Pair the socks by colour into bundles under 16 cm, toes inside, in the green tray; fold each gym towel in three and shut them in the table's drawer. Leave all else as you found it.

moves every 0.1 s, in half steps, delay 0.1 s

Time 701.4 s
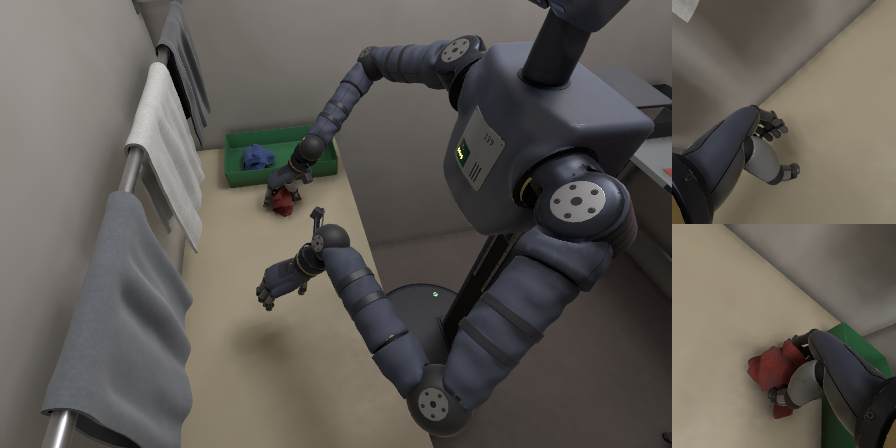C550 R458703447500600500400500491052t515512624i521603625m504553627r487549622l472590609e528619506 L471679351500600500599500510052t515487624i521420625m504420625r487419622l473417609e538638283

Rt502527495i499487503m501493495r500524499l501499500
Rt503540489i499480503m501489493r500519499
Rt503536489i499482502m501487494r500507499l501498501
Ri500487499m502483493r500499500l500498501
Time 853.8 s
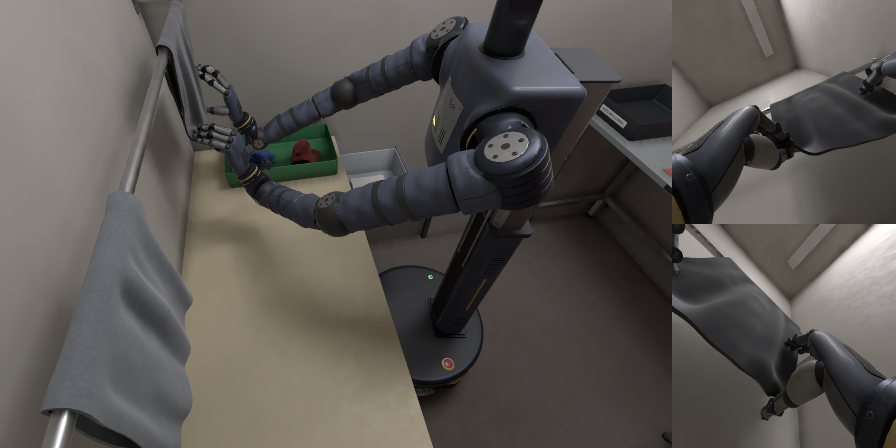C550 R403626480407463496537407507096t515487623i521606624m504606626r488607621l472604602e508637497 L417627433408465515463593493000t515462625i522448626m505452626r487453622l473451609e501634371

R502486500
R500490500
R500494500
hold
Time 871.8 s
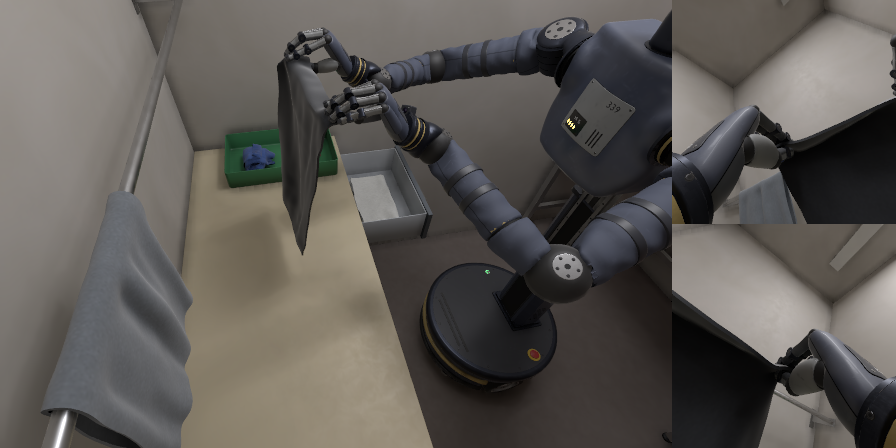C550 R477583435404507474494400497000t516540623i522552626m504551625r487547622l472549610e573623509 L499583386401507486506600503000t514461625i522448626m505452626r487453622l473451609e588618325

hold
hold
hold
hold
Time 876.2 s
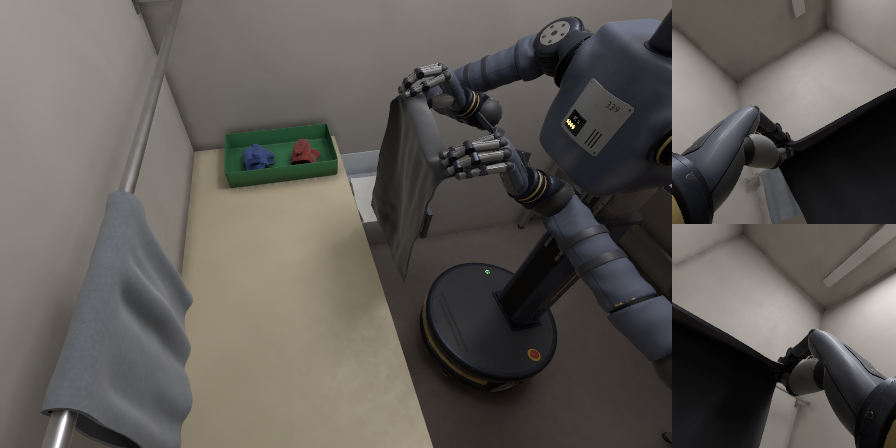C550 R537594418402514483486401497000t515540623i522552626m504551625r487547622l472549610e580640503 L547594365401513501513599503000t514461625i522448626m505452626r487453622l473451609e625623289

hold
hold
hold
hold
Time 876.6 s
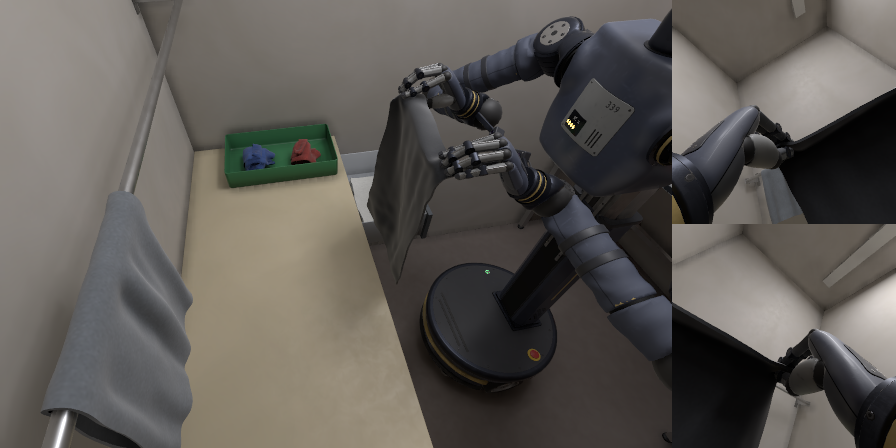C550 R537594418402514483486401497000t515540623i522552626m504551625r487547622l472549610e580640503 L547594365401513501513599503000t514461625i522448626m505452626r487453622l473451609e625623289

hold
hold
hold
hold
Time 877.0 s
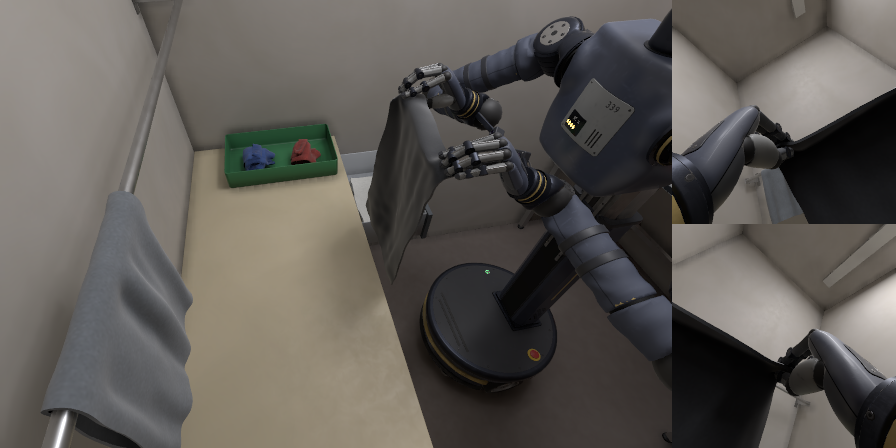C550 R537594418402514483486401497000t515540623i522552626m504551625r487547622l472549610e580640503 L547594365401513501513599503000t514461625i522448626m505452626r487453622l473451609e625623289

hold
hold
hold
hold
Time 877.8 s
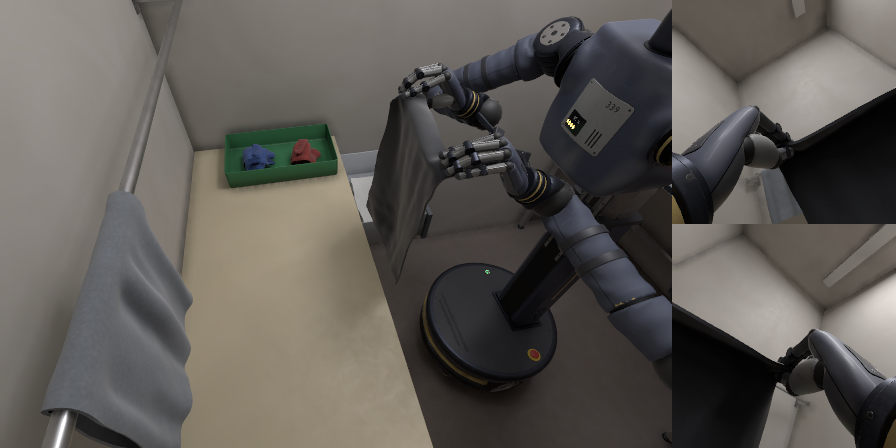C550 R537594418402514483486401497000t515540623i522552626m504551625r487547622l472549610e580640503 L547594365401513501513599503000t514461625i522448626m505452626r487453622l473451609e625623289

hold
hold
hold
hold
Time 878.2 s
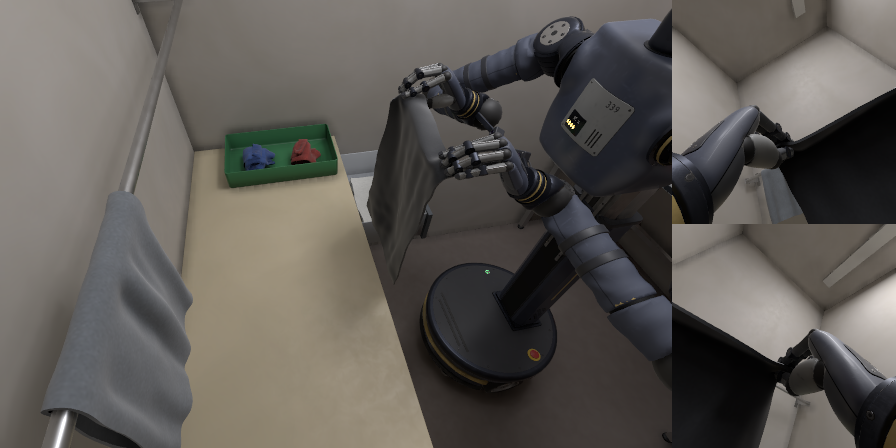C550 R537594418402514483486401497000t515540623i522552626m504551625r487547622l472549610e580640503 L547594365401513501513599503000t514461625i522448626m505452626r487453622l473451609e625623289

hold
hold
hold
hold
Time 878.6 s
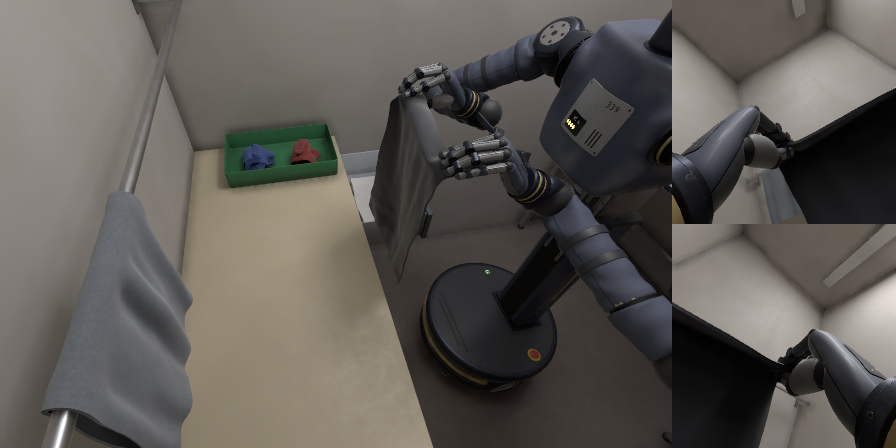C550 R537594418402514483486401497000t515540623i522552626m504551625r487547622l472549610e580640503 L547594365401513501513599503000t514461625i522448626m505452626r487453622l473451609e625623289

hold
hold
R504502499500500502500 L504500499
R509506498499500504500 L509502498499500504500
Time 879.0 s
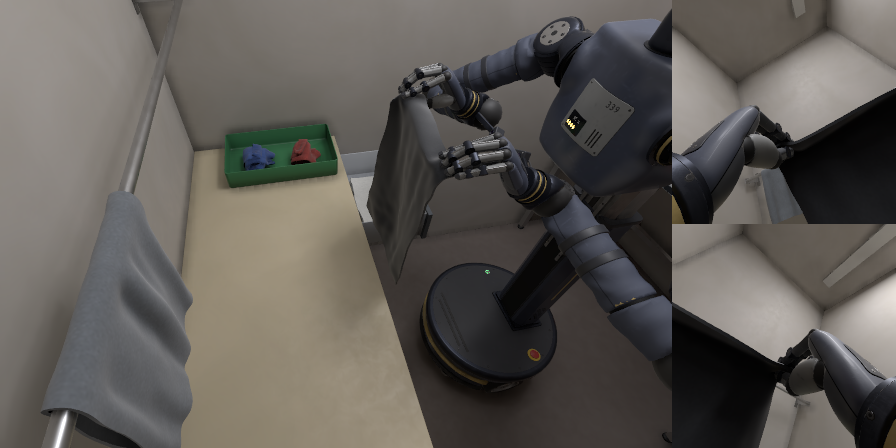C550 R537594418402514483487401498000t515540623i522552626m504551625r487547622l472549610e580640503 L547594365401513501513599503000t514461625i522448626m505452626r487453622l473451609e625623289

R515510497499500506500 L515504497499500508500e509498496
R519514497498500510500 L519506495498500510500
R521516498498500512500 L521506496498500512500
R521516496498500512500 L521506496498500512500
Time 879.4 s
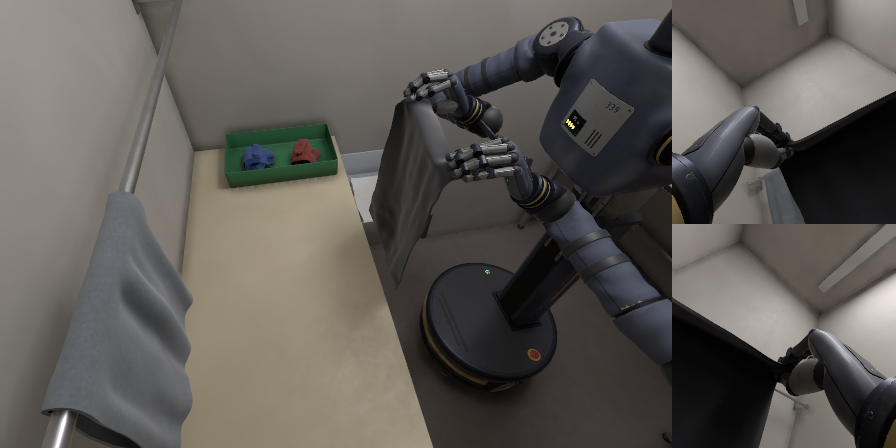C550 R541596417402508483493400499000t516540623i522552626m504551625r487547622l472549610e582642503 L551595364400507500507600501000t514461625i522448626m505452626r487453622l473451609e627623288

R517512497499500508500 L517504497499500508500
R511508498499500504500 L511502498499500504500
R504504501500500502500
hold
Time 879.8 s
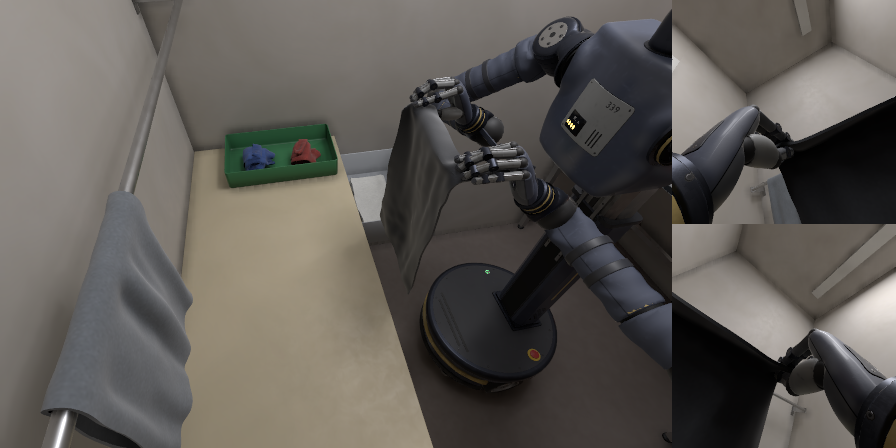C550 R544599416402502483498400500000t516540623i522552626m504551625r487547622l472549610e584645503 L554595364400502501502600501000t514461625i522448626m505452626r487453622l473451609e630624287

hold
hold
hold
R502506500e498504502 L500506500e500506500
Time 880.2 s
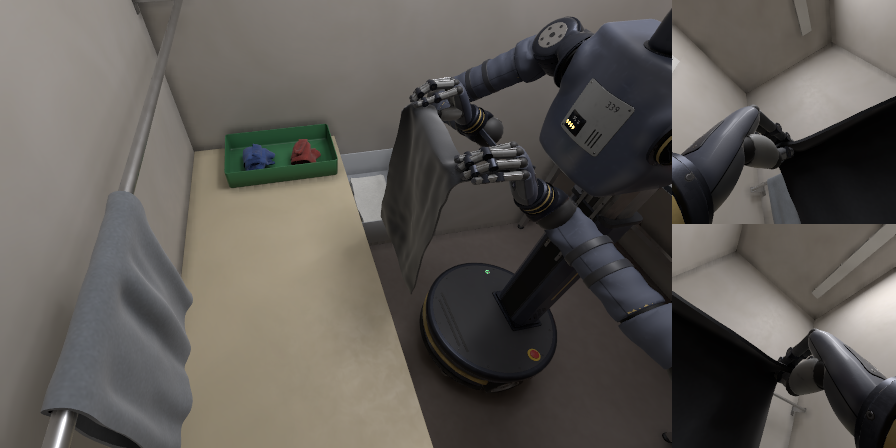C550 R544599416402502483498400500000t516540623i522552626m504551625r487547622l472549610e584645503 L554595364400502501502600501000t514461625i522448626m505452626r487453622l473451609e630624287

R500520500e498518502 L500520500e500520500
R500536500e500534500 L500536500e500534500
R500548500e504542503 L500548498e502542500
R500550500e506544503 L500550498e504544501
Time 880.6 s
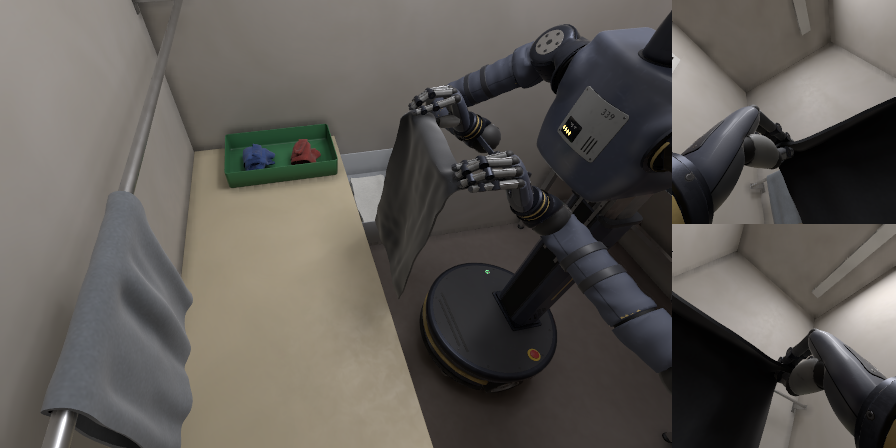C550 R544605416402502483498400500000t516540623i522552626m504551625r487547622l472549610e584649503 L554601364400502501502600501000t514461625i522448626m505452626r487453622l473451609e630628287

R500542500e502540502 L500542500e500542500
R500538500e500540500 L500538500e498540500
R500540502e500540500 L500540500e500540500
R500538502e500540502 L500540500e500540500
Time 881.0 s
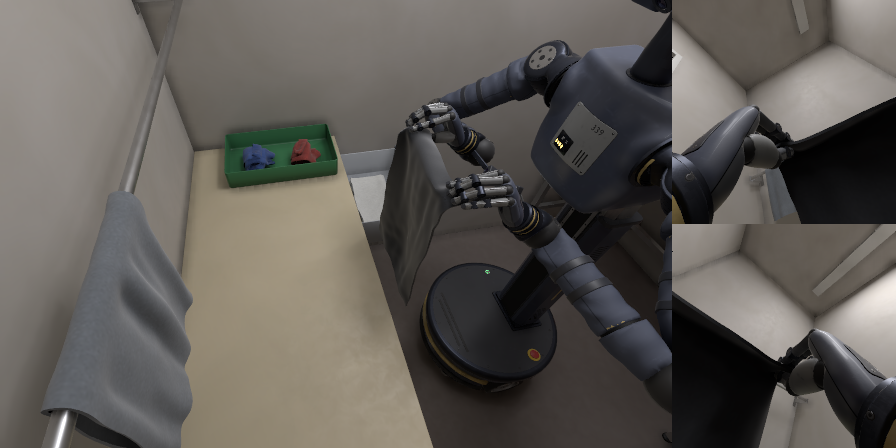C550 R544615416402502483498400500000t516540623i522552626m504551625r487547622l472549610e585658503 L554611364400502501502600501000t514461625i522448626m505452626r487453622l473451609e630638288

R500538500e500540500 L500538500e500540500
R502536500e498538500 L502534500e498538500
R502526500e494534499 L502526500e496534499
Re494518499
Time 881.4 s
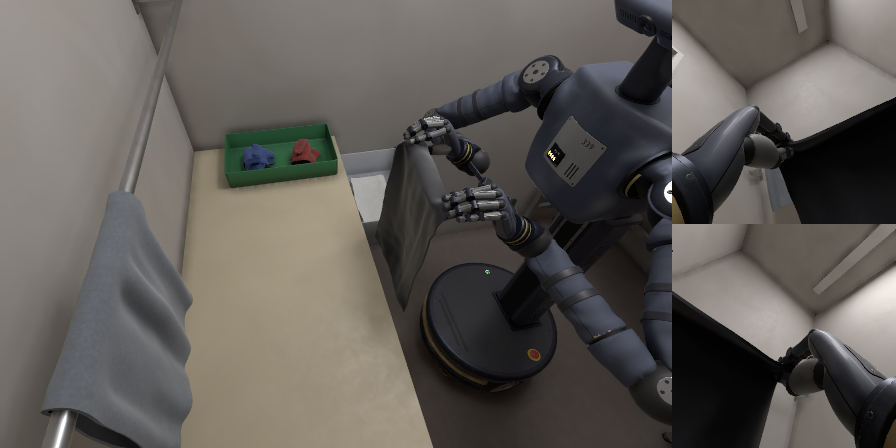C550 R544623416402502483498400500000t516540623i522552626m504551625r487547622l472549610e585667503 L554620364400502501502600501000t514461625i522448626m505452626r487453622l473451609e630647288

R500500500
hold
hold
hold
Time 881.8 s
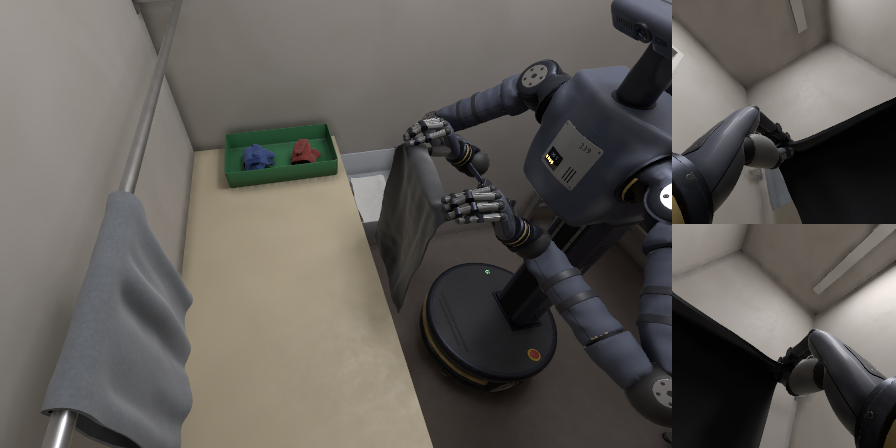C550 R544623416402502483498400500000t516540623i522552626m504551625r487547622l472549610e584669503 L554620364400502501502600501000t514461625i522448626m505452626r487453622l473451609e630649287

hold
R494502499500500498500 L493502497500500498500
R486502497501500496500 L487502495501500496500
R472504495502500490500 L472504495502498490500
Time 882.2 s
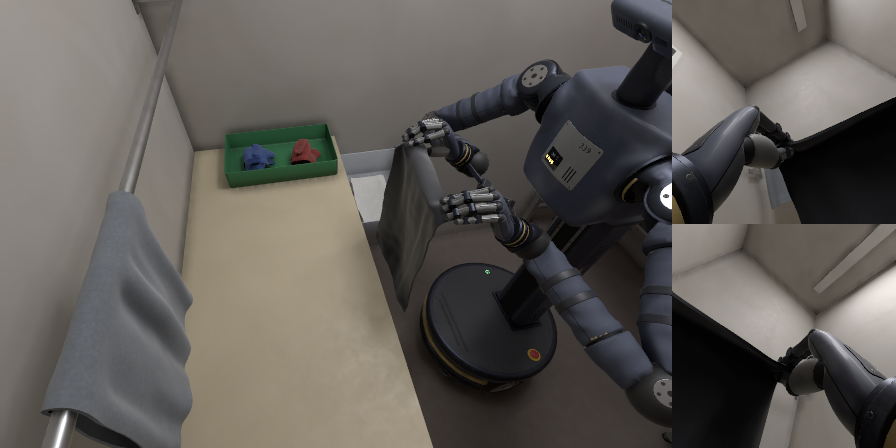C550 R543624416402503483497400500000t516540623i522552626m504551625r487547622l472549610e584669502 L553621364400503501503600501000t514461625i522448626m505452626r487453622l473451609e630649287

R460508495503500486500 L459508492503498486500
R451510493503500482500 L449512488503500482500
R447512490504500480500e481484492 L445514488504500480500e484482501
R445514490504500478500 L443516487504500478500
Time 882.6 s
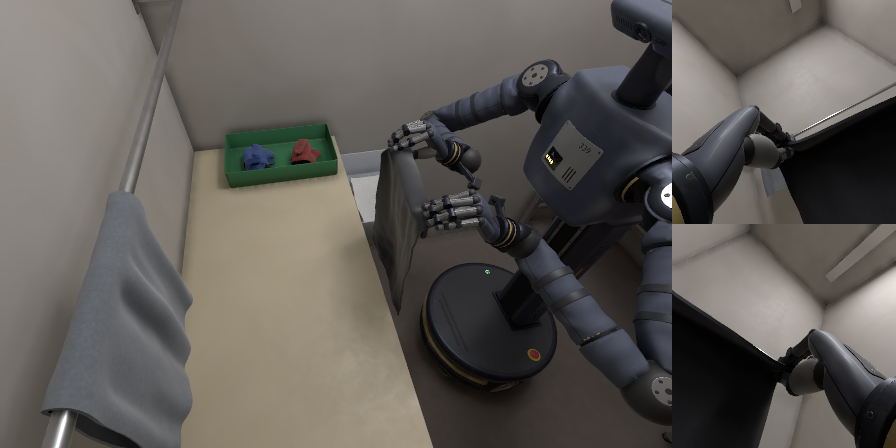C550 R533626414403515483485401497000t516540623i522552626m504551625r487547622l472549610e582668501 L543623362401515500515599503000t514461625i522448626m505452626r487453622l473451609e628648288

R443516489504500478500 L443518489504500478500
R445520490504500480500 L443520489502498480500
R447520490503500482500 L445522488501498482500
R447522490503498482500e485486493 L445524488503500482500e481488505
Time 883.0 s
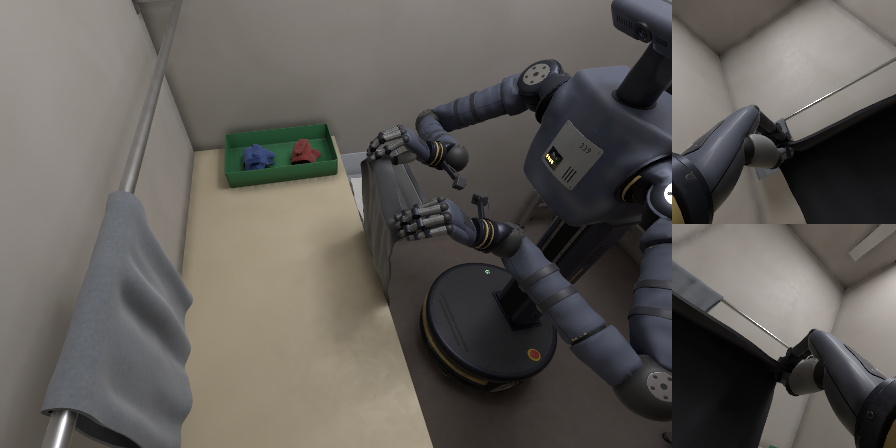C550 R521631412406530484470405495000t515540623i522552626m504551625r487547622l472549610e578665499 L531628359404529500529595506000t514461625i522448626m505452626r487453622l473451609e623645289

R447524490503498482500e485484495 L445526488503500482500
R449526492503500484500e485488491 L447528490503500482500
R449528490503500484500 L447530490503500482500
R449530490503500482500 L447532488503500484500
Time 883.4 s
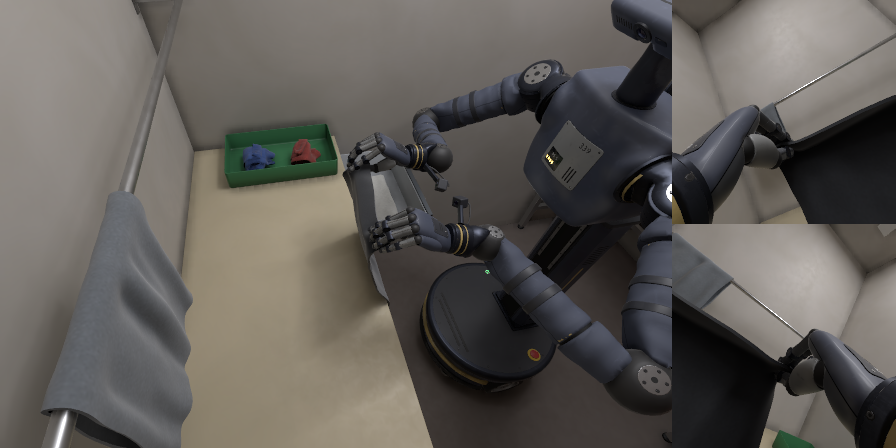C550 R510637410411542484459409492000t515540623i522552626m504551625r487547622l472549610e575663496 L519634357409542502542590508000t514461625i522448626m505452626r487453622l473451609e619643291

R451530491503500484500 L449532488503500484500
R451530491502500488500 L451532491503500486500
R451532493502500488500e490490488 L451532491500500488500e479496514
R451534493502500488500e490490488 L449536490500500490500e479496514
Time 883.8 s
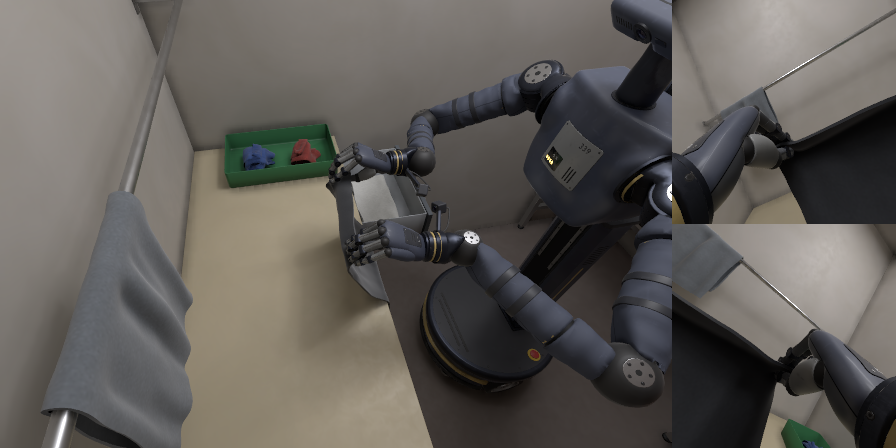C550 R499644407416552486449415490000t515540623i522552626m504551625r487547622l472549610e573662493 L507642355414551503551585510000t514461625i522448626m505452626r487453622l473451609e614643294

R453536491502500490500e491494484 L451538489502500490500e479502516
R453536491501500492500 L451538489502498490500e478504518
R453536491502498490500 L451536489502498490500e478504520
R453536491502498490500 L451538489502500490500e478502520
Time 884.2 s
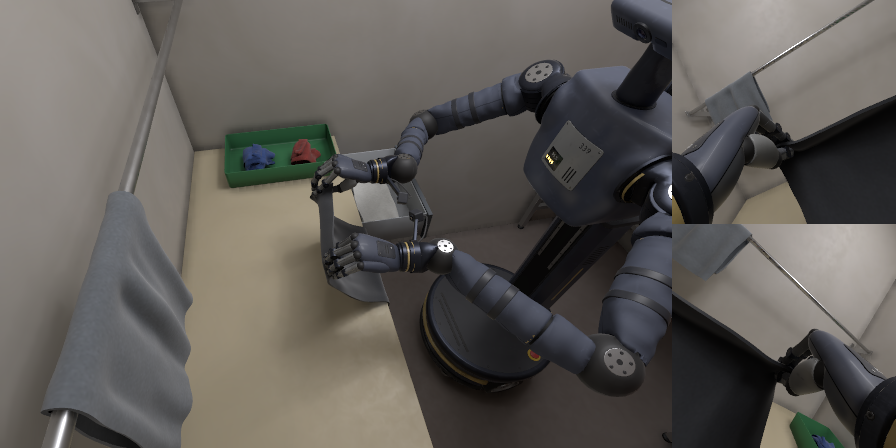C550 R488653405420559487442419489000t515540623i522552626m504551625r487547622l472549610e571660489 L496650352418558503558581512000t514461625i522448626m505452626r487453622l473451609e609643297

R453534491502500490500 L453538491502500490500
R453534491501500492500 L451536489500500492500
R451534491501500492500 L449536488500500492500
R451532491501500492500 L449536490501500492500
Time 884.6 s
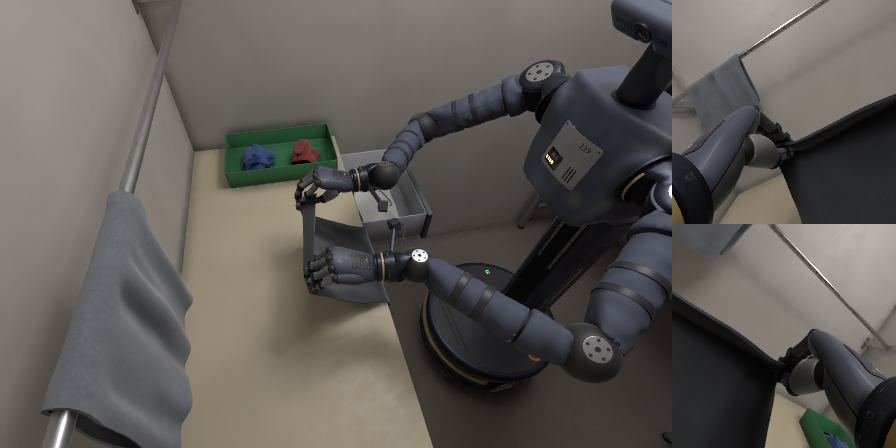C550 R477661403424564487437423488000t515540623i522552626m504551625r487547622l472549610e569659484 L485658350423563504563577512000t514461625i522448626m505452626r487453622l473451609e604644302

R449530492503500494500 L449534490501500494500
R449532492503500494500 L449532488501500494500e471500535
R451532491501500494500 L451532489501498494500e471496537
R457526492501500496500 L455528489499498496500
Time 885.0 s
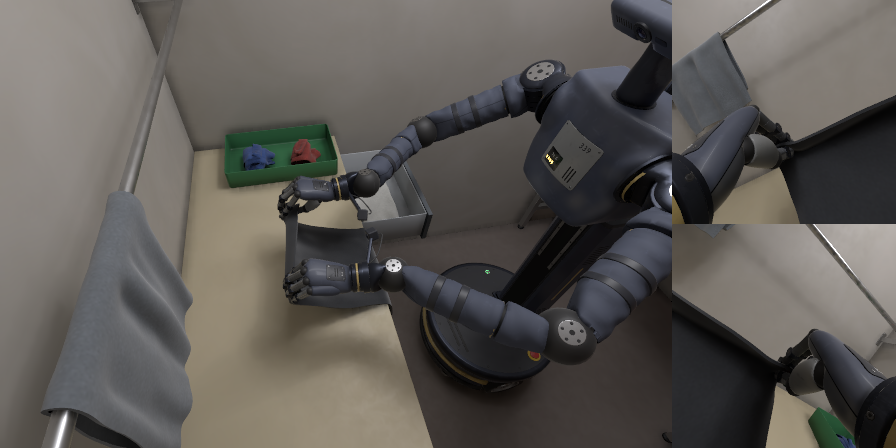C550 R466668401428568488433427487000t515540623i522552626m504551625r487547622l472549610e566658476 L474666348426567505567573514000t514461625i522448626m505452626r487453622l473451609e598645310

R463522493501500496500 L461526491499500496500
R472516497 L473518493
R484508497500500498500 L485510495500500498500
R494504499 L494504497
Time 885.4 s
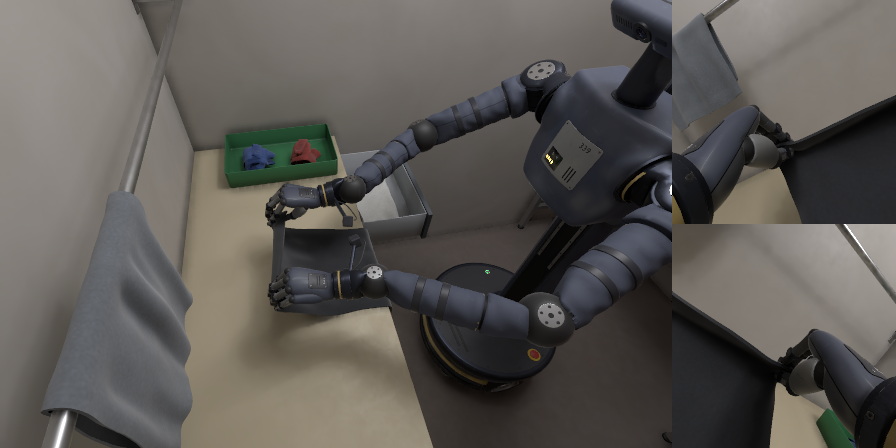C550 R459673400430570488431429487000t515540623i522552626m504551625r487547622l472549610e565656469 L467671346428569506569571514000t514461625i522448626m505452626r487453622l473451609e593645318

R498500502
hold
L500500500
hold
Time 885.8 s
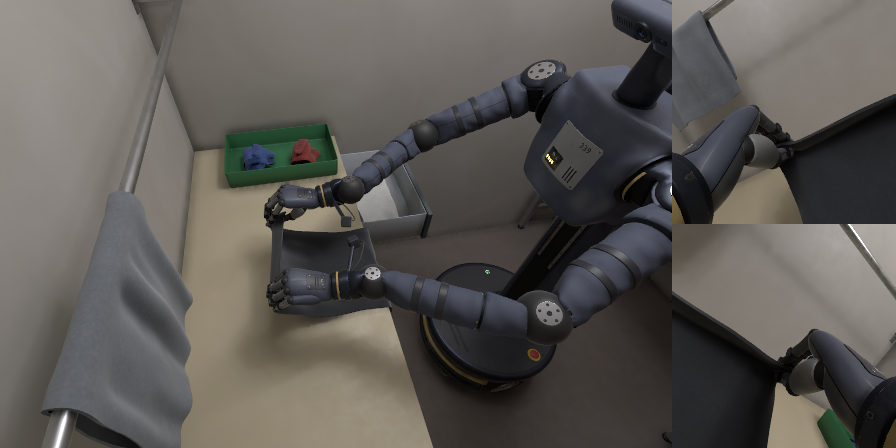C550 R458673400430571488431429487000t515540623i522552626m504551625r487547622l472549610e564655467 L466671346428569505569571513000t514461625i522448626m505452626r487453622l473451609e592645318

hold
R500500500 L498500500
R496502499 L496502499
R490504498 L491502496
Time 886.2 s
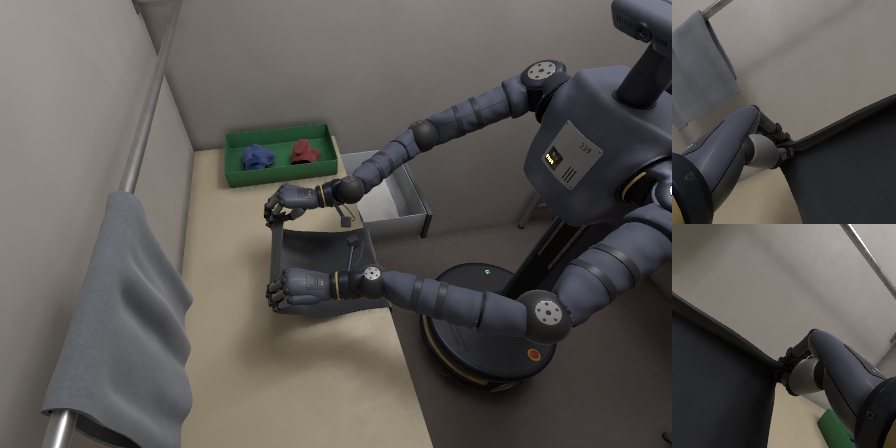C550 R458673400430570488431429486000t515540623i522552626m504551625r487547622l472549610e564655467 L466671346428569505569571514000t514461625i522448626m505452626r487453622l473451609e592645319

R486504497 L487506495
R482506497 L482508497
R480508496 L478510496
R478508498 L477508494
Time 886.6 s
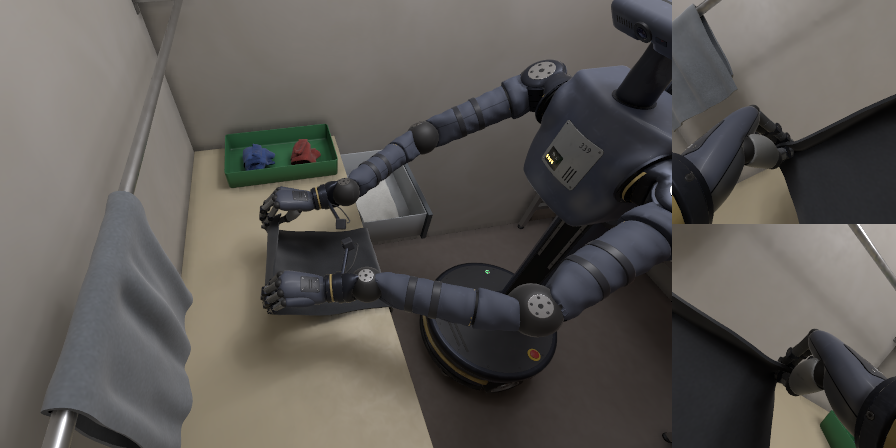C550 R455674399430571488431429486000t515540623i522552626m504551625r487547622l472549610e564654464 L462673346428569505569571513000t514461625i522448626m505452626r487453622l473451609e590646322

R478508496 L478508496
R480506496 L480508496
R482506497 L483508495
R486506499 L488506498
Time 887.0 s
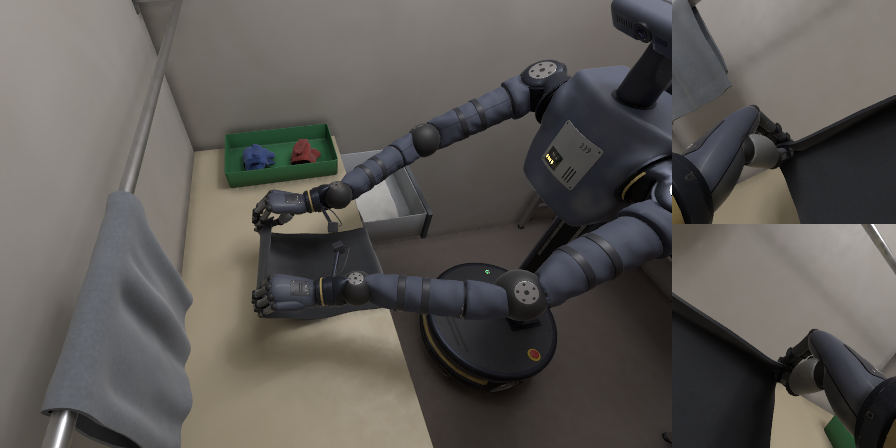C550 R450676398430570488431429487000t515540623i522552626m504551625r487547622l472549610e563651457 L457675345428569506569571513000t514461625i522448626m505452626r487453622l473451609e587646330

R492504500 L494504499
L496502497
R500498500
hold
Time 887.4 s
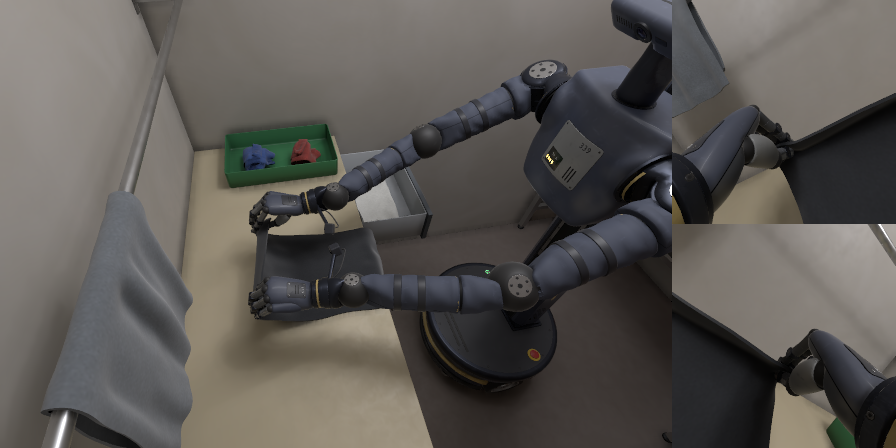C550 R448677398430570488431429486000t515540623i522552626m504551625r487547622l472549610e563650454 L456676344428569506569571513000t514461625i522448626m505452626r487453622l473451609e585646335

hold
hold
R504500501 L504500501
R510500502 L510500502
R515500505 L518500503
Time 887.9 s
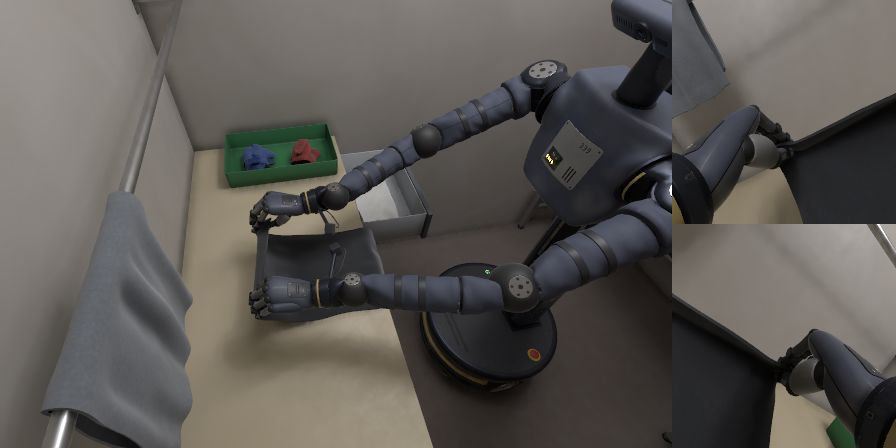C550 R449677398430570488431429487000t515540623i522552626m504551625r487547622l472549610e563650454 L456676344428569505569571514000t514461625i522448626m505452626r487453622l473451609e586646335

R521500506e502514535 L526500503
R529504508e502516541 L533500506e522502449
R533504506 L537502507e523502452
R531506506 L537504507e524506458
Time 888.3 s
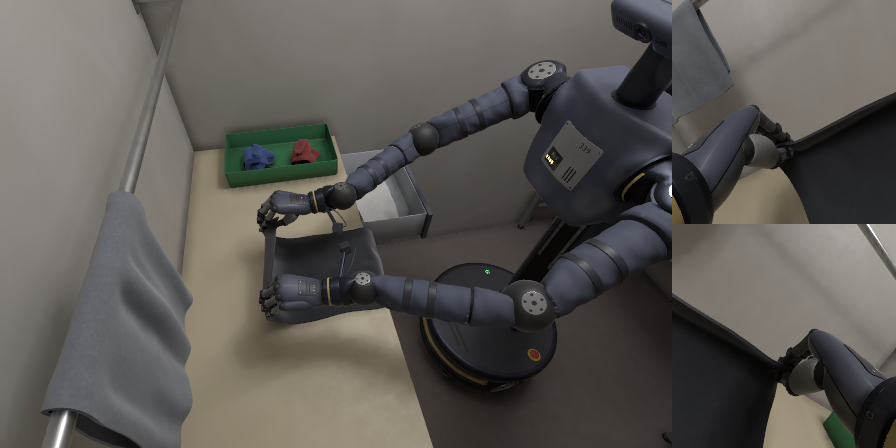C550 R454677399430570488431429487000t515540623i522552626m504551625r487547622l472549610e564653461 L463676346428569505569571514000t514461625i522448626m505452626r487453622l473451609e589648326

R531510506 L537506507e523508464
R529512508 L535510507
R527516507 L534514504
R526518505 L531518506
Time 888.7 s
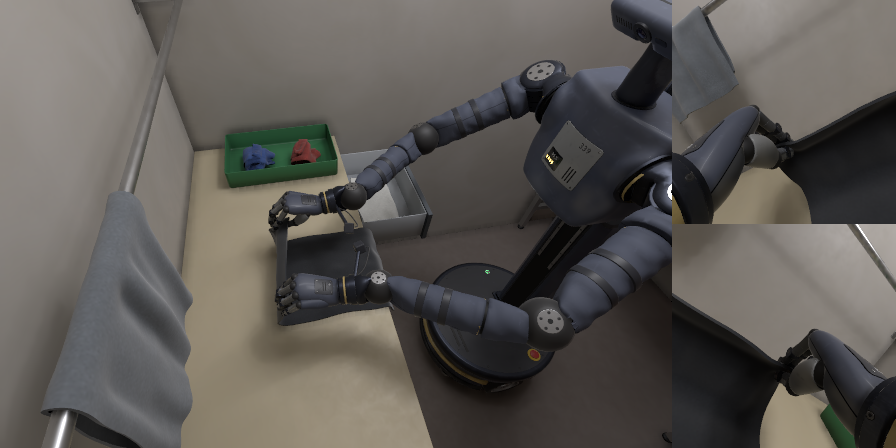C550 R461679400430570488431429486000t515540623i522552626m504551625r487547622l472549610e566658468 L471678347428569505569571514000t514461625i522448626m505452626r487453622l473451609e595650317

R524520504 L531522506
R523520506 L530520504
R526520505 L529522506
R526522505 L529522506
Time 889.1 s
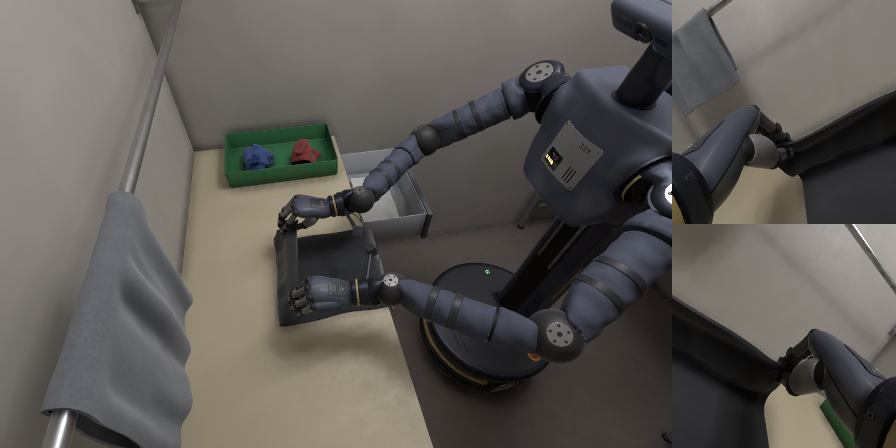C550 R466684401430570488431429487000t515540623i522552626m504551625r487547622l472549610e569662472 L478682349428569505569571514000t514461625i522448626m505452626r487453622l473451609e600654314

R525522507 L529524506
R523522506 L528526505e516512491
R524522504 L528526505
R526524505 L529524506
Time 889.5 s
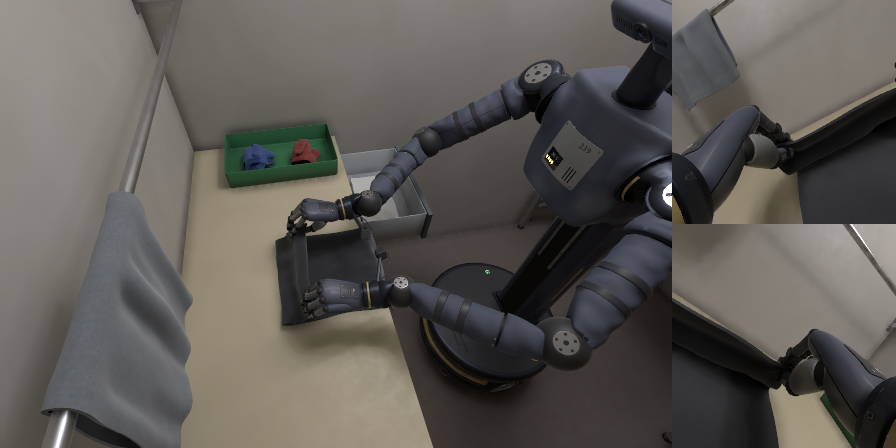C550 R472689402430570488431429487000t515540623i522552626m504551625r487547622l472549610e572666475 L484688350428569505569571514000t514461625i522448626m505452626r487453622l473451609e604657312

R526522505 L529524506
R525522507 L529524506
R528520505e511510516 L530522504
R528520505 L530522504
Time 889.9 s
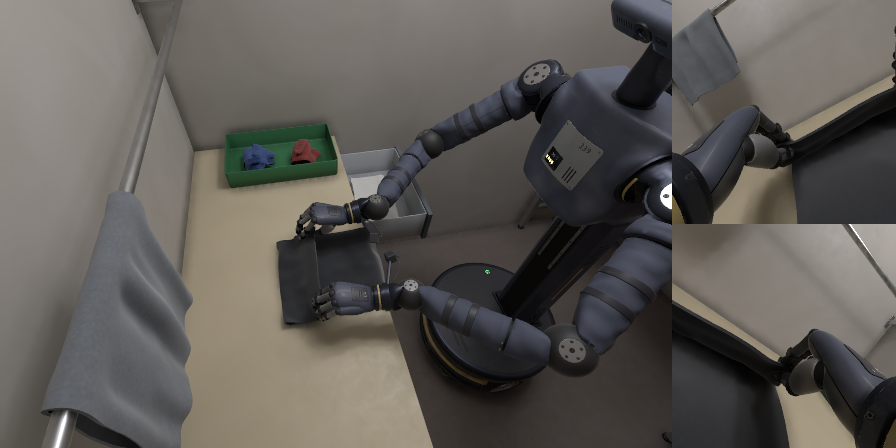C550 R478694404430571488431429487000t516540623i522552626m504551625r487547622l472549610e575670478 L491693351428569505569571513000t514461625i522448626m505452626r487453622l473451609e608661310

R527518507 L529522506
R526518505 L526520505
R522514504 L524518504e511506494
R516510503 L516512503
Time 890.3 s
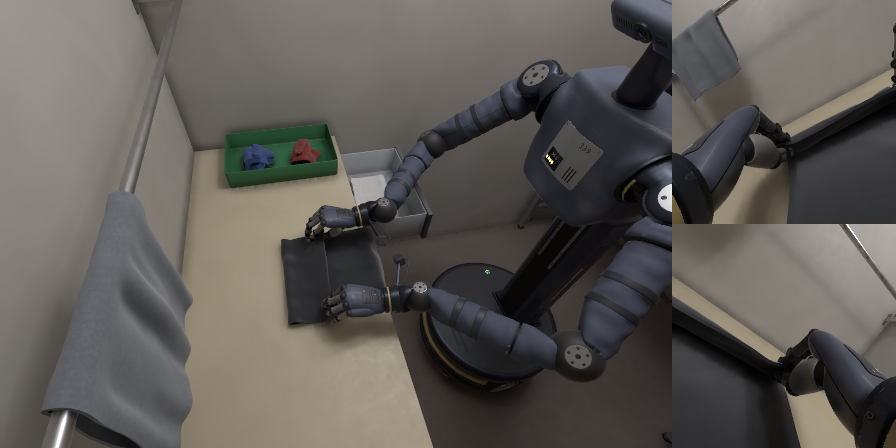C550 R484698405430570488431429486000t516540623i522552626m504551625r487547622l472549610e578673481 L497698352428569505569571514000t514461625i522448626m505452626r487453622l473451609e613664309

R509508504 L510508502
hold
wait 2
L500500500
R499500504 L501500504
